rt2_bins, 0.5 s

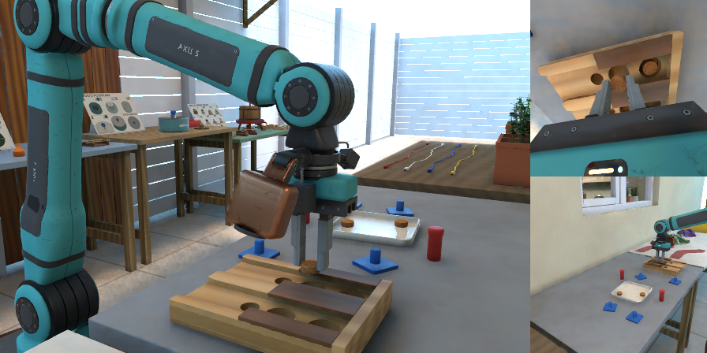R 663 125 70, 0 0 -100, 97 23 0, 25. Camera 1029 -351 304, -68 71 -19, 72 69 0

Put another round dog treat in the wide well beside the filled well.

0 128 129 109 128 128 128 203
